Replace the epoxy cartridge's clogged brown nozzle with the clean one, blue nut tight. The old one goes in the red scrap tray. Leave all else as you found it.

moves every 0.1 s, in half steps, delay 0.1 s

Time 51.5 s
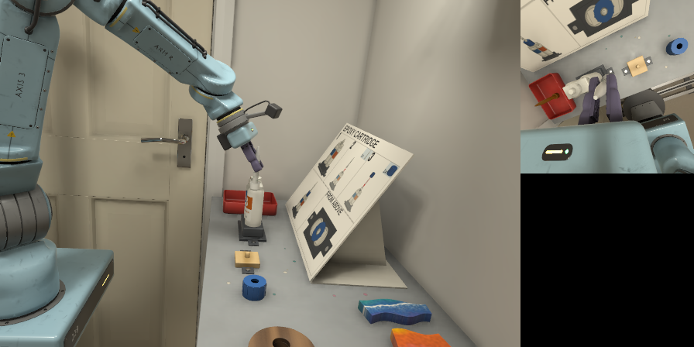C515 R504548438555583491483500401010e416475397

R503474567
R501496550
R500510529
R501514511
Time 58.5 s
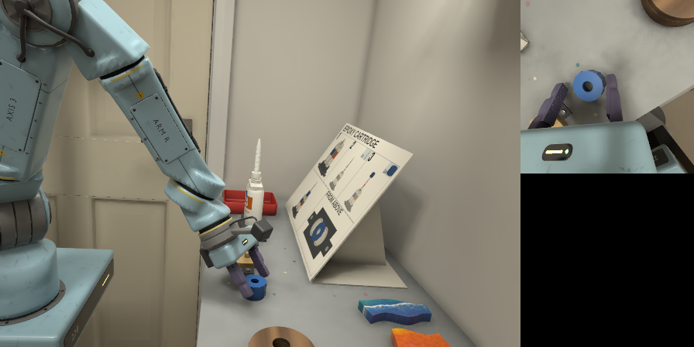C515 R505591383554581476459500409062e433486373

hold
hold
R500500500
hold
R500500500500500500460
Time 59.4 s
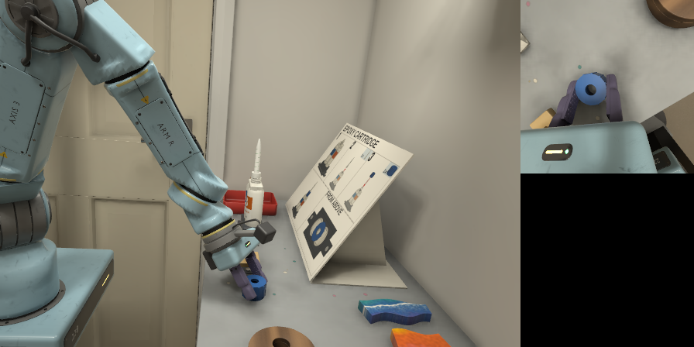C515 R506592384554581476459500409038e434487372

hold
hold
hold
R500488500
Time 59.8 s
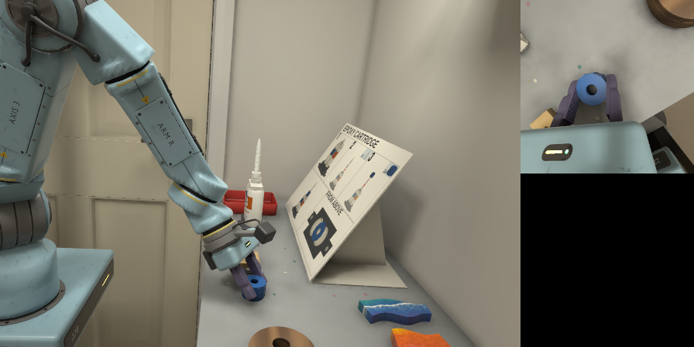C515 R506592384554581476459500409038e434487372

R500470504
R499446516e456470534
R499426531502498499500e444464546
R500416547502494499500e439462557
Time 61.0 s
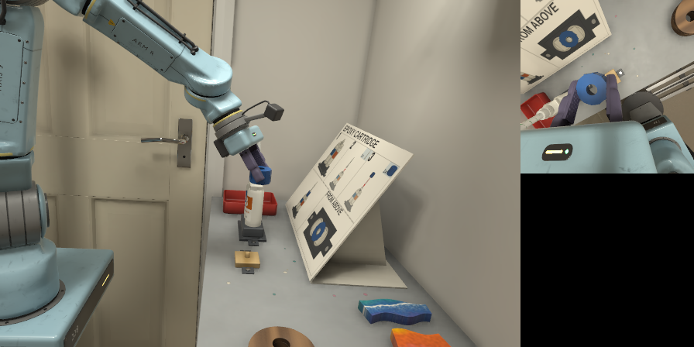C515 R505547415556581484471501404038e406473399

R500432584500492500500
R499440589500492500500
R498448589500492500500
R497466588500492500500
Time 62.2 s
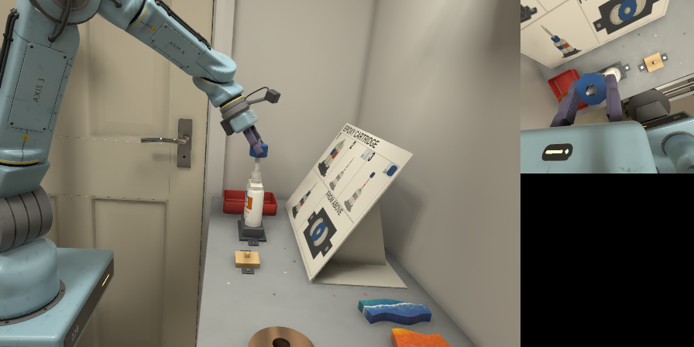C515 R505546450558581490483500401038e423476399

R500550500
R498534501
R500520500
hold
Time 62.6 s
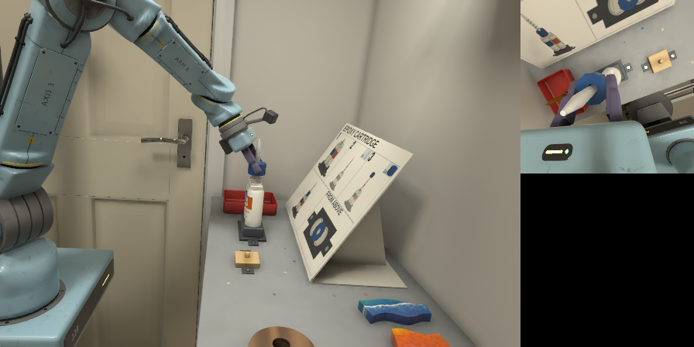C515 R505555451558581490483500401038e428478399

hold
hold
R500502500
hold
R497504499
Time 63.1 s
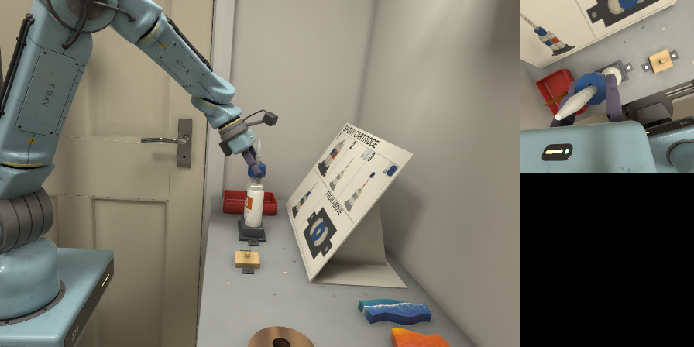C515 R505556450558581491483500401038e429479399

R497506499500502500500
R499506498500508500500
R497506499500514500500
R496504500499524498500
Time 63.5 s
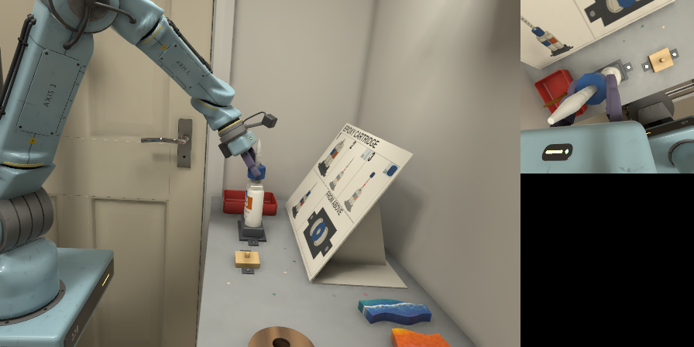C515 R505557450557581489481500402038e429479400

R493504499499536498500
R491504500499546498500e528512527
R489504501499556498500e537518531
R487504501498568501500
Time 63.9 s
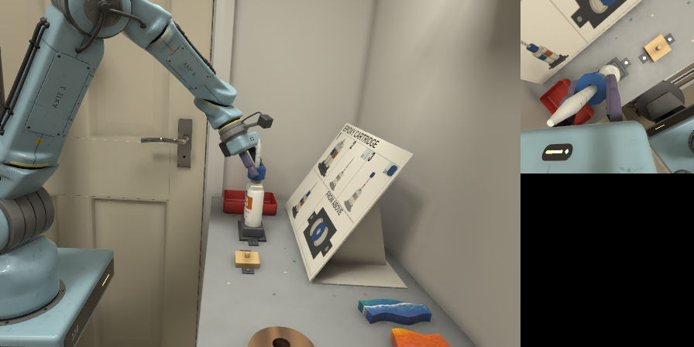C515 R503557450553581475457500410038e433480404

R486504504498578501500
R487504506497586499500
R488504508497590499500
R490504511498592501500e556542549
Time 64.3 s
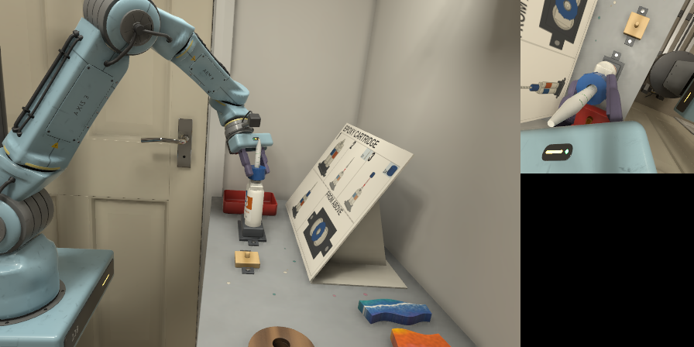C515 R500557451531581451415501447038e442485414

R493504512498592501500e554544541
R495504513498592501500e548544537
R498504514498592501500e545542530
R500504515498592501500e542540520
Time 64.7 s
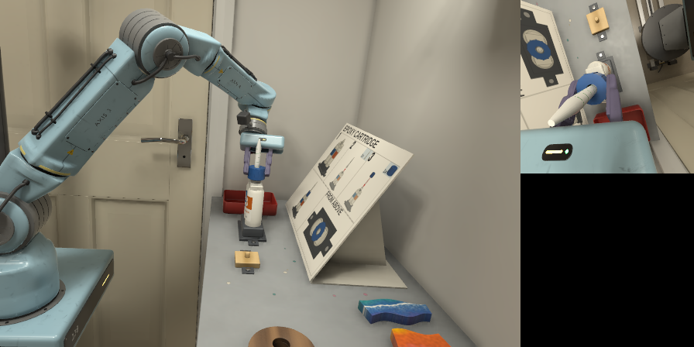C515 R498557454493581442401500513038e453494423

R502504514498592501500e541538507
R507504514498592501500e537534494
R509504514498592501500e534528482
R511504510498592501500
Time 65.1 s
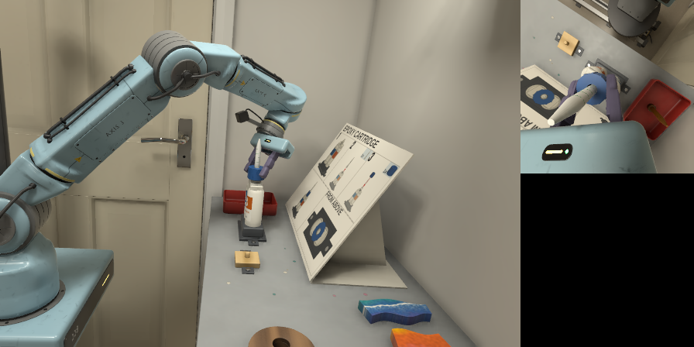C515 R499557458457581461432500574038e461502425

R513504509498592501500
R514504507498592501500
R515504504498590501500
R516504501498592501500
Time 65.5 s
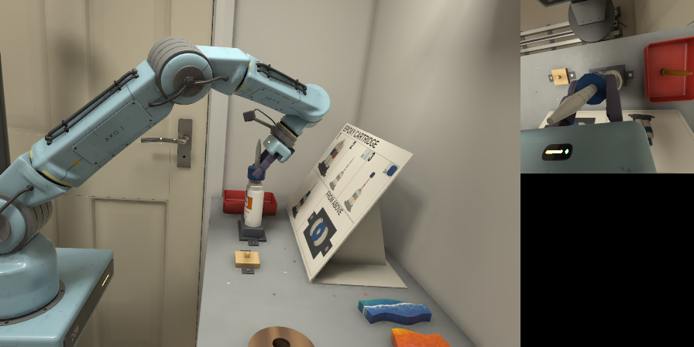C515 R501557460442581497495500600038e464503418

R517504499498592501500
R516504497498592501500
R515504495498592501500
R515504491498592501500
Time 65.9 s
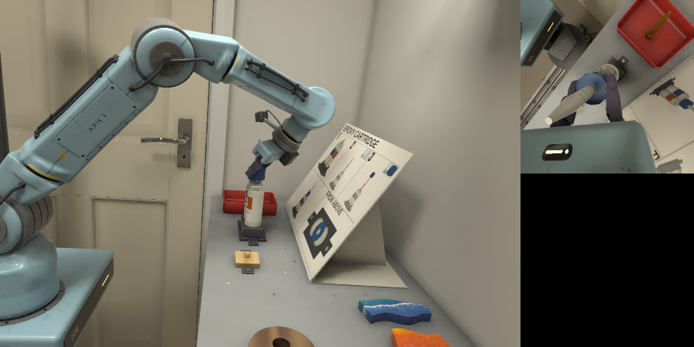C515 R505557461453581535559499580038e457495411

R515504489498592501500
R511504486496592502500
R508502485498592501500
R506502484498592501500
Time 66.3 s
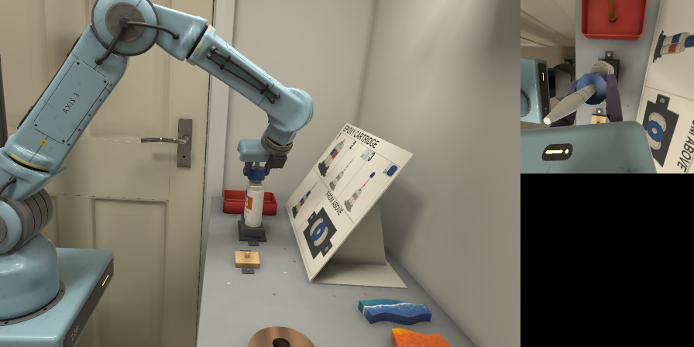C515 R508557459487581558597499524038e443485409

R503500483497590504500
R501500484497582504500
R500498485499570503500
R498496490499550503500
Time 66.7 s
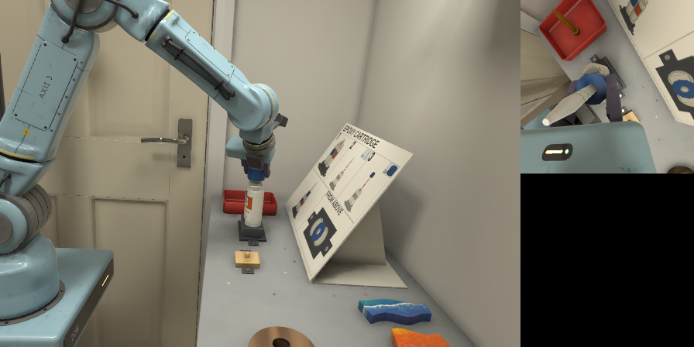C515 R509557455525580554591499459038e427478411

R498496492499532503500
R498496496499514503500
hold
hold
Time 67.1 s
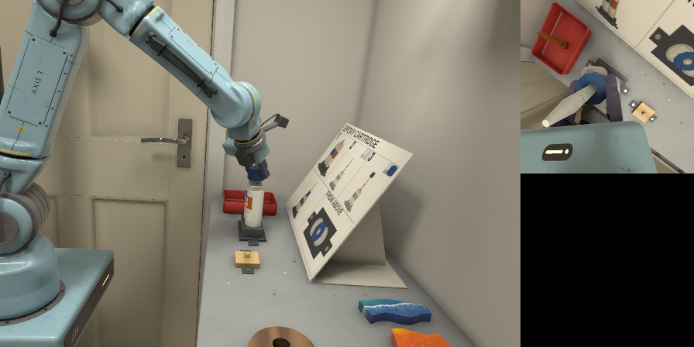C515 R508558454538580546577500437038e421476413

R500500500500500500500
hold
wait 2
R500500500500500500514
hold
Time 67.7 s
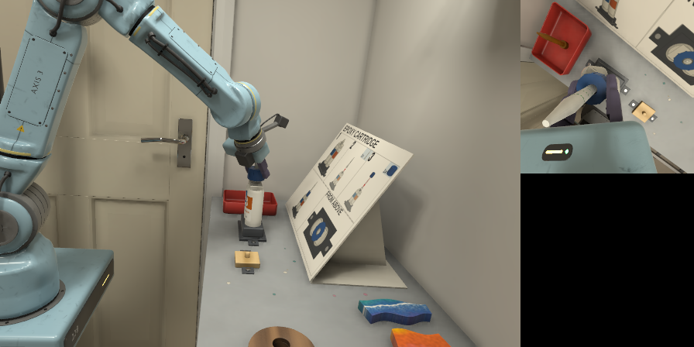C515 R508558454538580546577500437038e421476413

hold
hold
hold
R501498497
R503498496499496503500
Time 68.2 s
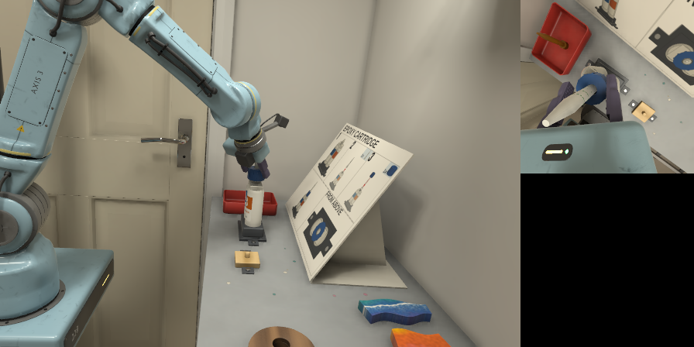C515 R509557454538580546577500437052e421476413

R504498498499484503500
R506500504500468500500
R506500508500446500500
R505500515501426502500
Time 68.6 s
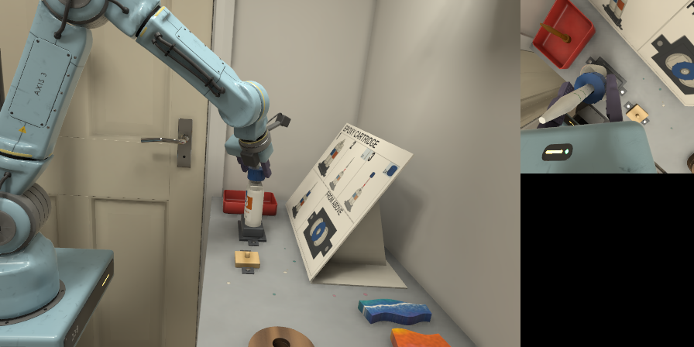C515 R509557454529581551587500451052e424477412

R502502519503414501500
R497502521503410501500
R491500519500408500500
R489500518500406500500
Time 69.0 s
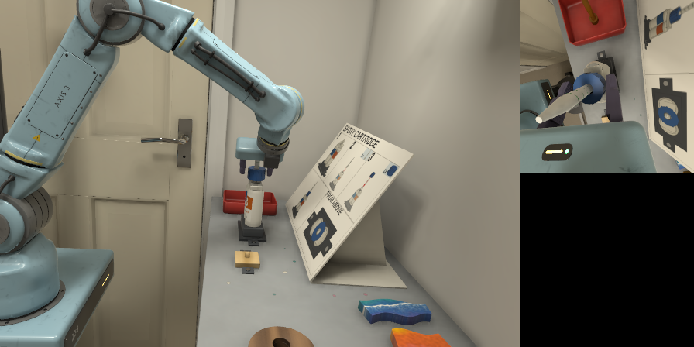C515 R509557458492581558599500513052e439483410

R487502515501406502500
R484502514501406502500
R481502511501406502500
R479500508500406500500
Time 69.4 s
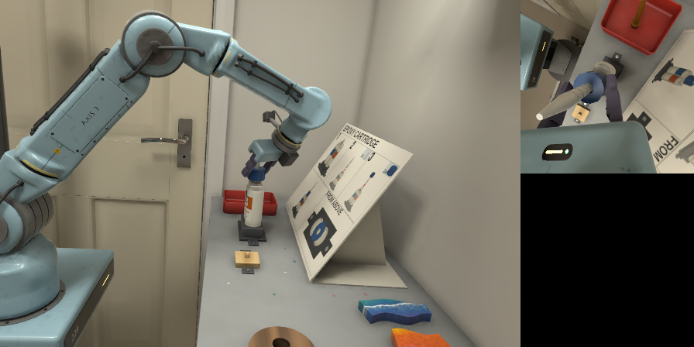C515 R506557461456581539567500575052e454493411

R479502503500406500500
R478502499500406500500
R479502497500404500500
R481500493498406501500
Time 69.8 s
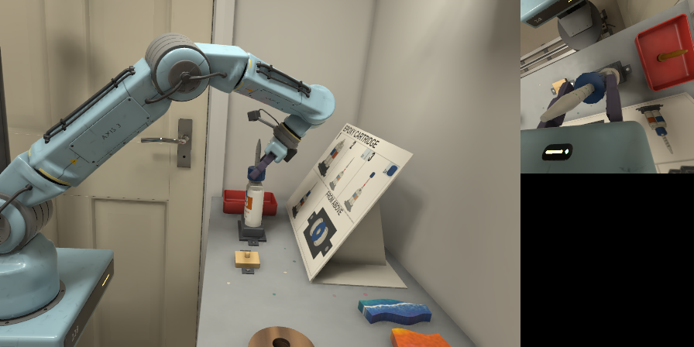C515 R502557461442581502502500600052e463502417

R482500491498406501500
R483502488500406500500
R486500484500404500500
R490500483500406500500
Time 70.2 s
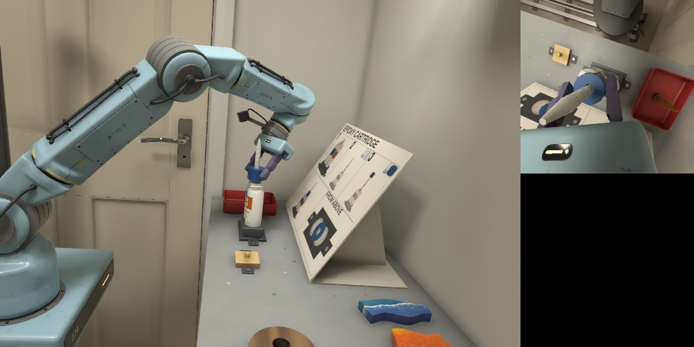C515 R498558459454581463437500578052e462503424

R493500481500406500500e463466495
R497498479499406498500e461462483
R501498479499408498500
R504500480500408500500
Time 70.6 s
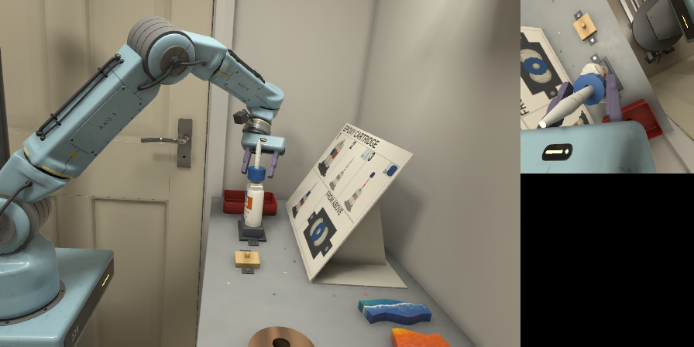C515 R497558454490581442402500518052e454496424

R509500481502408499500
R512500483502406499500e450460446
R514500487502408499500
R516500488502408499500
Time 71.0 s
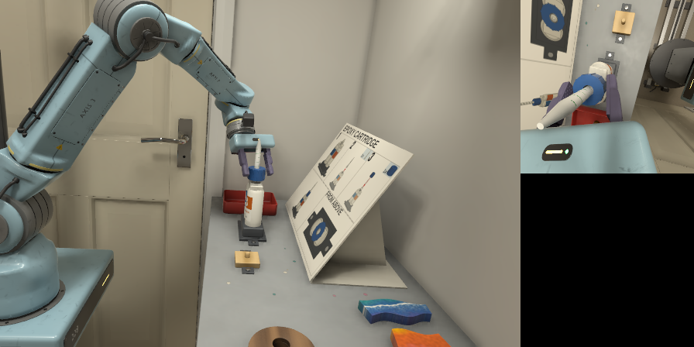C515 R499558451530581449414500449052e444487416

R516500492502412499500
R518500496503416501500e453478447
R516500501503430501500e467486454
R512498503502448499500
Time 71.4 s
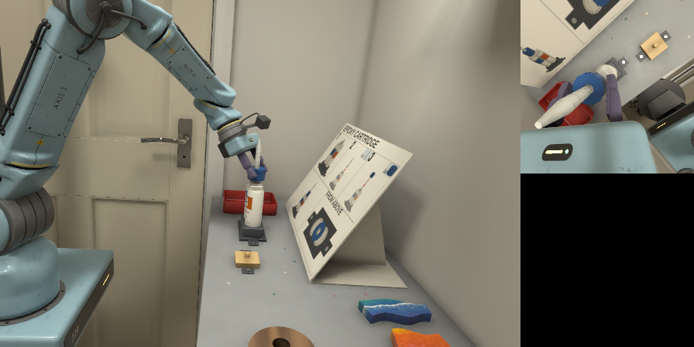C515 R503558449554581478463500407052e432480404

R509500505502468499500
R506500504500484500460
R504500503500494500460
R501500502501500502460
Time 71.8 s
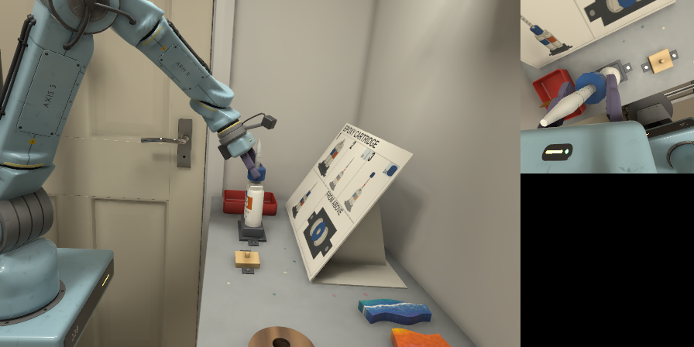C515 R505558450558581490484500401049e429479399

R500500500501502502460
R499500498500502500490
R499500498500500500490
R499500498500500500490
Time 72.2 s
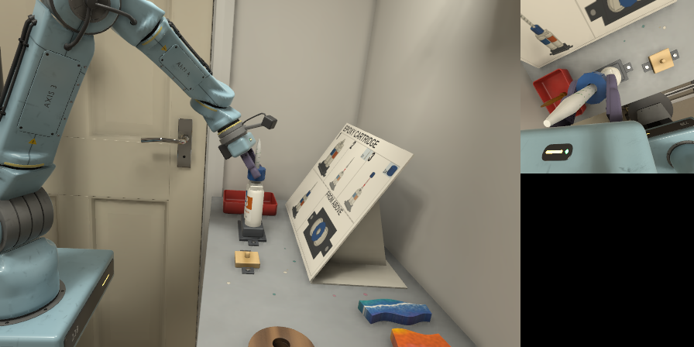C515 R505558450558581490484500401038e430479399

hold
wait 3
R499500498500512500500
R496500497500526500500
R493500499500544500500
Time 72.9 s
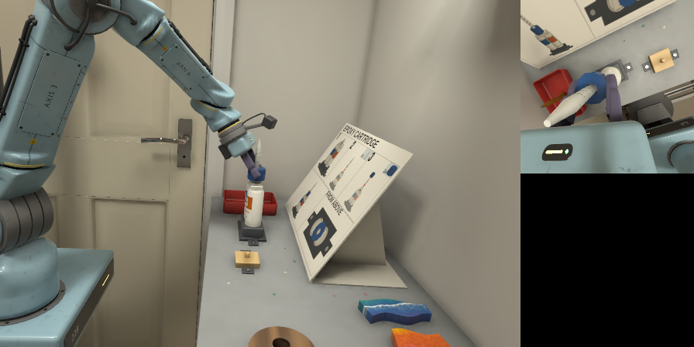C515 R504558450557581489481500402038e430479400

R490500498500562500500
R489500501499580498500e548522546
R487500501499592498500e559532554
R489500505499596498500e558536557
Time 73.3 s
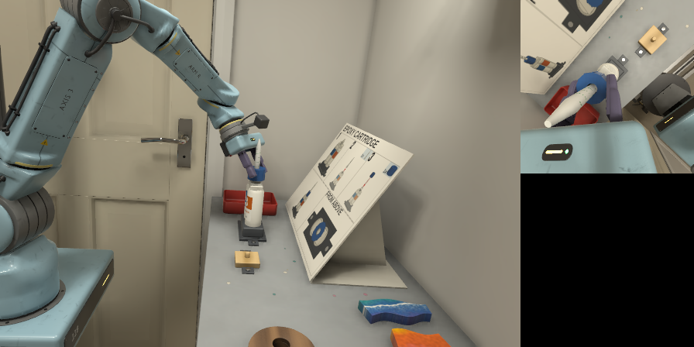C515 R502558451547581465440500420038e436482408

R490500507499596498500e556540558
R492500511499598498500e553542552
R494500511499596498500
R497500512497596499500
